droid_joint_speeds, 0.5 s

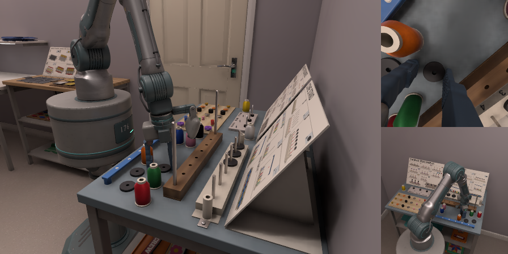R joints 32 41 116 18 20 16, 468 -240 15, 12 5 -99, 90 42 13, 52. Torso joints 236. Base. Camera 716 -834 395, -27 89 -37, 95 30 1

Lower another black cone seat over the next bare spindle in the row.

[0.00, 0.00, 0.00, 0.01, 0.00, -0.01, 0.66, 0.000, 0.000, 0.000, 0.000]
